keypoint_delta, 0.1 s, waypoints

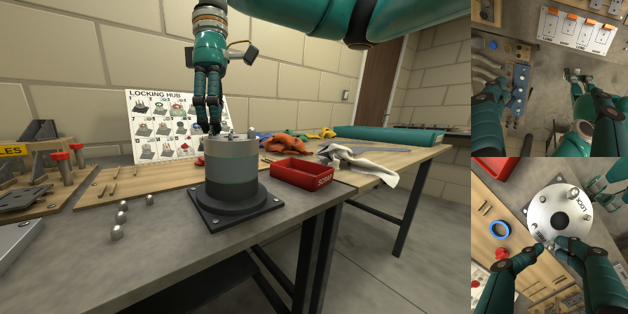R -43 18 316, 0 100 0, -11 0 -99, 17, tips 0 -17 145, 12 17 146, -12 16 146. L -460 -243 -172, 0 100 0, 77 0 64, 126, tips 0 75 145, 12 -74 147, -12 -74 147. Base. Head -40 15. Camera 1020, 0 26 97, 100 0 0

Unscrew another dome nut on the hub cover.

R501500499527501492473501510t500499500i500500500m500499500 L500499500501500499501500499 B500500500 E502500
